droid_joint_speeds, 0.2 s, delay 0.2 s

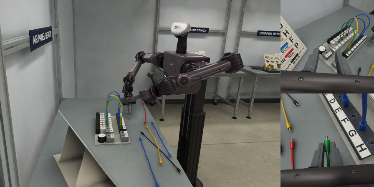R joints 75 82 -115 122 -24 10 -113, 358 -172 59, 18 68 -72, 83 -49 -26, 12. L joints 13 113 -26 110 -4 47 -95, 497 310 346, 44 -76 -47, -87 -50 0, 33. Torso joints 768. Base. Camera 947 1416 742, -37 -88 -30, -93 38 5

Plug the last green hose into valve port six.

[0.17, -0.01, 0.26, -0.28, -0.52, 0.40, 1.22, 1.00, 0.01, 0.00, -0.01, 0.00, 0.00, 0.00, 0.00, 0.70, 0.000, 0.000, 0.000, 0.00]
